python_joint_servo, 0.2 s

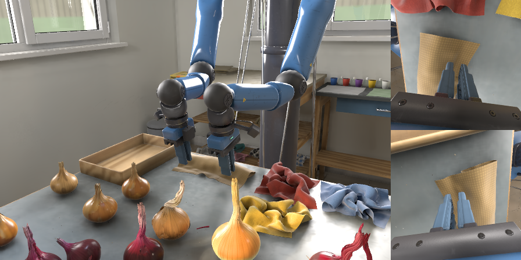R joints -21 25 72 5 -108 -69, 509 -36 41, -21 0 -98, -98 -1 21, 12. L joints -12 20 80 3 -112 -76, 504 117 42, -21 0 -98, 98 2 -21, 12. Torso joints 656. Base. Camera 1262 589 452, -75 -58 -31, -60 80 -3
right.servo_j([-0.360, 0.443, 1.251, 0.080, -1.893, -1.208])
right.gripper.move(0.012)
left.servo_j([-0.206, 0.355, 1.389, 0.048, -1.948, -1.329])
left.gripper.move(0.012)
torso.move(0.656)
base.move(0.000, 0.000, 0.000)

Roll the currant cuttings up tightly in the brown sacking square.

right.servo_j([-0.357, 0.451, 1.214, 0.082, -1.864, -1.199])
right.gripper.move(0.011)
left.servo_j([-0.206, 0.368, 1.345, 0.047, -1.925, -1.344])
left.gripper.move(0.010)
